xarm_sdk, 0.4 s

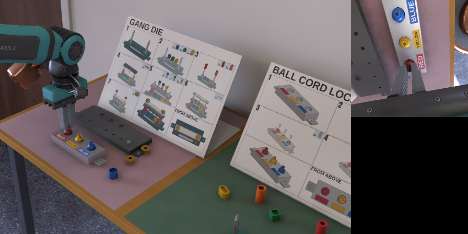R 529 -84 52, -3 1 -100, -96 26 4, 9. Camera -413 -825 837, 77 35 -54, 43 -90 3
arm.set_servo_cartesian([529.5, -84.4, 52.3, 178.0, 0.0, -105.3])
arm.set_gripper_position(73)

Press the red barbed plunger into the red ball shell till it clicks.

arm.set_servo_cartesian([529.7, -84.8, 29.7, 179.4, 0.0, -105.3])
arm.set_gripper_position(3)
